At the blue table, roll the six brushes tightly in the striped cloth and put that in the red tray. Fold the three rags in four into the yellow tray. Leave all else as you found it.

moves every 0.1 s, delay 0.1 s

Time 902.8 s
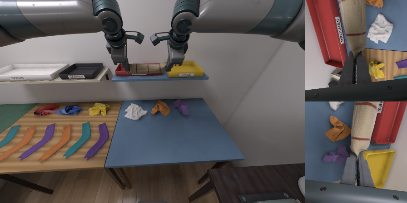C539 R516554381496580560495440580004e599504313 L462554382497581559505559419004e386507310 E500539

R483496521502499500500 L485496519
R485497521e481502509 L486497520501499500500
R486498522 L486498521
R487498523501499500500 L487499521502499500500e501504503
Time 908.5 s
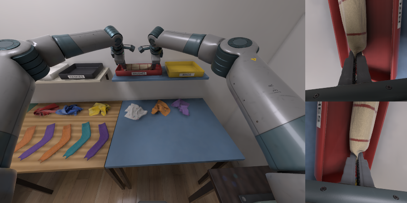C539 R499573436495579561492439579004e560526332 L445573434495580560508560421004e398526324 E500539

R501501503499500500500 L501502503
R501502503 L501501503
R500502502 L501501503499500500500
R500501501
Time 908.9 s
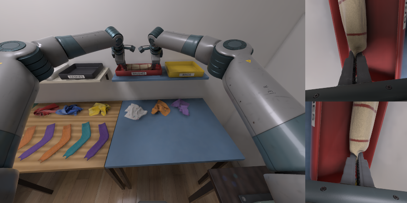C539 R499574438495580560492440579004e558528333 L445574436495580559508560420004e400527326 E500539

R501500500 L501500500
hold
L501499499
hold
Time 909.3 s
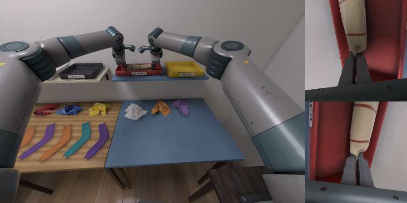C539 R499575439495580560492440579004e557528333 L445575436495581558508559419004e401528326 E500539

hold
hold
R501498499499500500508 L501499498500500500508
R501498498499500500514 L501498498500500500514
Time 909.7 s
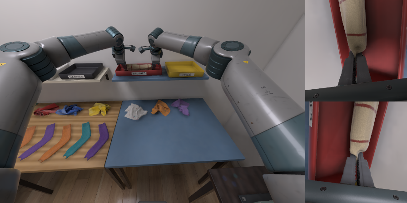C539 R499575439495580560492440579004e557528333 L445575436495581559508559419004e401528326 E500539

R500497498
R501497498501500500504 L500496499500500500504
R501496498
R502497498 L500496499
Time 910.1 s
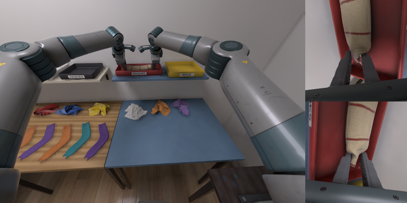C539 R499574439495580559492440580022e556528333 L445575436495581558508559419022e401528326 E500539

R503497498 L499496498
R505497498 L496496498500500500503
R509496498 L493496498
R511496498500500500504 L491497498
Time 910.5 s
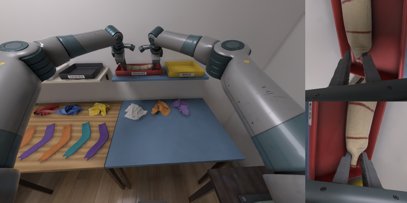C539 R500573439495580560492440579022e557528333 L445574436495581558508559419025e401527326 E500539

R512496499 L490496497
R510496498 L491495497
R508493497499500500500 L493492496
R506489494 L496489494500500500503
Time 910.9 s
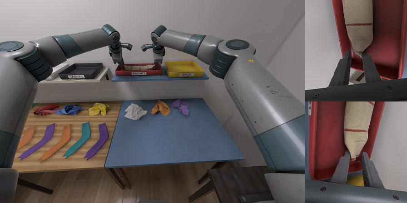C539 R503572439495580560492440580026e560527332 L441573436495581558508558419025e398527325 E500539

R505485492499500500500e498492498 L498485491499500500500
R504483490498500500504 L498482489498500500500
R504481488 L498481488
R503481488498500500505 L498481489498500500508e504489498
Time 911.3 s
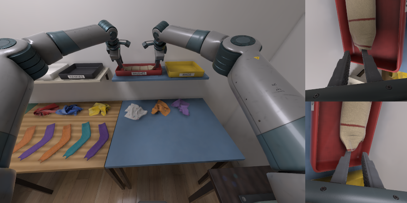C539 R505568437495581559492441580031e562524331 L439568434495582557508558419028e397525324 E500539

R503482488497500500500 L499482489497500500500
R504482489497500500509 L499482489497500500509
R505483488497500500500 L499482488497500500500
R504483488497500500510 L499482488497500500510
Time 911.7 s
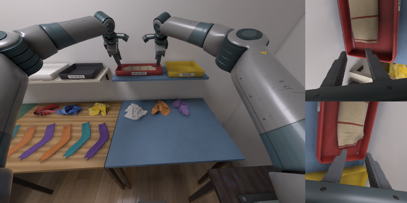C539 R506561433495583556492444582045e562520330 L439562430495583555508555417045e397521322 E500539

R504483488497500500500 L500483489497500500500
R504484489497500499506 L500484489497500500505
R504487490497500499500 L499487491497500500500
R503490492 L500490492
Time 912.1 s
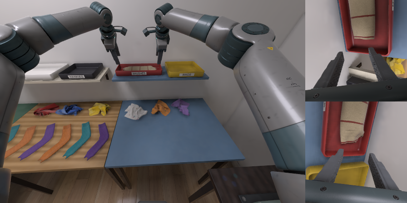C539 R507556430495585553492447584060e562517329 L438556427495585552508552415060e397517321 E500539

L500494495
hold
L501498498
hold
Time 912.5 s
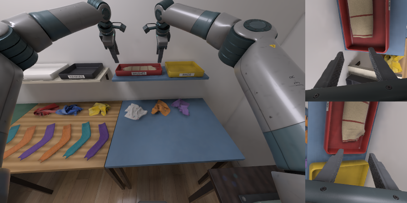C539 R508553428496586551491449585060e562516328 L438554425495586550508550414060e397516321 E500539

hold
hold
hold
L501498498
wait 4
Re497498502 Le503498503
Re498496502 L501500498e501496503
R501499498e500494503 Le500495503
